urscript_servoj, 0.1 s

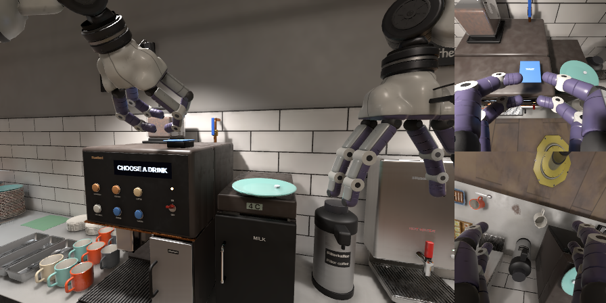R joints -28 141 62 88 135 -107 -45, 565 -356 75, 0 0 -100, 0 100 0, 202, tips 29 -117 235, 29 116 235, -29 116 235, -29 -116 235. L joints 148 34 -104 88 -73 74 -51, 754 189 225, 71 -21 -67, -29 -96 -1, 42, tips 29 39 219, 29 -29 210, -29 -29 210, -29 29 210. Torso joints 553. Camera 163 1 199, 100 1 -10, 1 -100 0
servoj([-0.4869, 2.4672, 1.0904, 1.5383, 2.3624, -1.8687, -0.7904]) # right
rq_move(0) # right
set_thumb([0.029, -0.117, 0.235]) # right
set_index([0.029, 0.116, 0.235]) # right
set_middle([-0.029, 0.116, 0.235]) # right
set_ring([-0.029, -0.116, 0.235]) # right
servoj([2.5836, 0.5917, -1.8092, 1.5382, -1.2665, 1.2831, -0.8893]) # left
rq_move(202) # left
set_thumb([0.029, 0.039, 0.219]) # left
set_index([0.029, -0.029, 0.210]) # left
set_middle([-0.029, -0.029, 0.210]) # left
set_ring([-0.029, 0.029, 0.210]) # left
set_torso([0.553])

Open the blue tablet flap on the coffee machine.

servoj([2.5829, 0.5927, -1.8092, 1.5395, -1.2672, 1.2814, -0.8885]) # left
rq_move(215) # left
set_thumb([0.029, 0.030, 0.211]) # left
set_index([0.029, -0.026, 0.210]) # left
set_middle([-0.029, -0.026, 0.210]) # left
set_ring([-0.029, 0.026, 0.210]) # left
